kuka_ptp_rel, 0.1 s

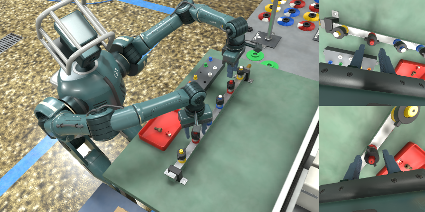R joints 118 -1 -110 66 -56 85 -77, 492 44 101, 1 -1 -100, -68 -73 0, 50. L joints 129 50 -115 79 -68 101 -153, 493 344 167, 0 0 -100, 1 -100 0, 34. Torso joints 247. Base. Camera 828 -512 986, -44 50 -74, 82 56 -11

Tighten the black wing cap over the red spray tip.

R: GRIP(10.3)
